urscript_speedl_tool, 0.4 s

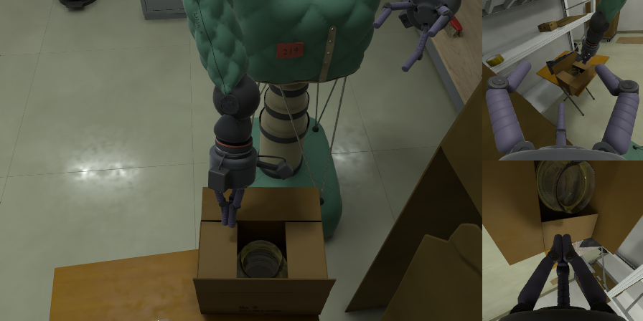R -23 752 412, -6 90 -42, 58 -31 -75, 2. L 286 531 643, -61 11 -78, -78 -22 58, 102. Camera 1621, 0 81 59, 100 0 0

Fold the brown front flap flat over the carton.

speedl(in_tool([0.113, -0.092, -0.084, -0.06, -0.49, -0.49]), a=5) # right
rq_move(255) # right
speedl(in_tool([0.000, -0.001, 0.001, 0.00, 0.00, 0.00]), a=5) # left
rq_move(0) # left
